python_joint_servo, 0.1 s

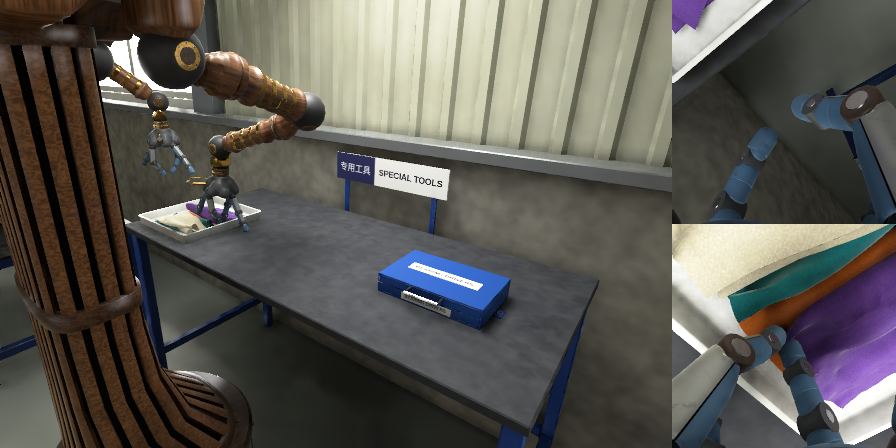R joints -2 74 -111 96 70 -65 94, 442 230 30, -2 10 -99, 98 19 0, 0, tips 0 -11 183, 121 0 175, 1 7 183, -124 0 174. L joints 90 108 -126 118 90 -50 36, 430 595 159, 0 0 -100, -97 -23 0, 27, tips 0 23 179, 145 0 158, 0 -23 178, -146 0 157. Torso joints 418. Base. Camera -353 -1090 579, 69 63 -36, 68 -74 1
right.servo_j([-0.037, 1.289, -1.943, 1.680, 1.220, -1.142, 1.635])
right.gripper.move(0.000)
right.move_thumb(0.000, -0.011, 0.183)
right.move_index(0.121, 0.000, 0.175)
right.move_middle(0.001, 0.007, 0.183)
right.move_ring(-0.124, 0.000, 0.174)
left.servo_j([1.570, 1.879, -2.199, 2.062, 1.571, -0.874, 0.625])
left.gripper.move(0.027)
left.move_thumb(0.000, 0.023, 0.179)
left.move_index(0.145, 0.000, 0.158)
left.move_middle(0.000, -0.023, 0.178)
left.move_ring(-0.146, 0.000, 0.157)
torso.move(0.418)
base.move(0.000, 0.000, 0.000)

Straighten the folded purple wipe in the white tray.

right.servo_j([-0.035, 1.290, -1.942, 1.685, 1.220, -1.145, 1.637])
right.move_thumb(0.000, 0.024, 0.159)
right.move_index(0.116, 0.000, 0.177)
right.move_middle(0.000, -0.038, 0.149)
right.move_ring(-0.129, 0.000, 0.171)
left.move_middle(0.000, -0.024, 0.178)
left.move_ring(-0.146, 0.000, 0.158)
